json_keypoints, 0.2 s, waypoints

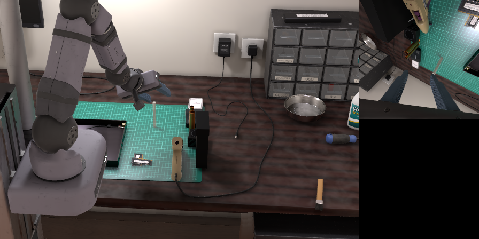R 262 481 190, 34 67 -65, -91 7 -41, 58. Camera 418 -1163 1175, -4 84 -55, 100 6 1
{"arm": {"points": [220.7, 400.3, 268.7, 297.3, 478.6, 206.1, 226.3, 483.7, 174.2]}}

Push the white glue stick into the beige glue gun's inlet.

{"arm": {"points": [200.5, 428.1, 236.7, 276.5, 502.8, 170.8, 209.2, 522.4, 154.7]}}
